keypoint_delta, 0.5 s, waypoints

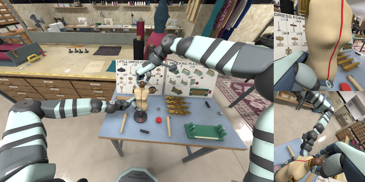R 29 294 353, -1 100 0, -99 -1 -11, 9, tips 9 25 105, 18 55 105, 5 37 58, -8 35 52. L 32 479 352, 83 53 -15, -18 1 -98, 55, tips 13 -9 104, 18 -78 107, 3 -74 106, -10 -74 103. Base. Head 5 44. Camera 620, 0 70 71, 100 0 0

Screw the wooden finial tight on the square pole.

R500500500508500501492500499t505494499i494506500m500500499r500500500 L500501500504499515497500486t500487499i500500501m500507500r499501499 B500500500
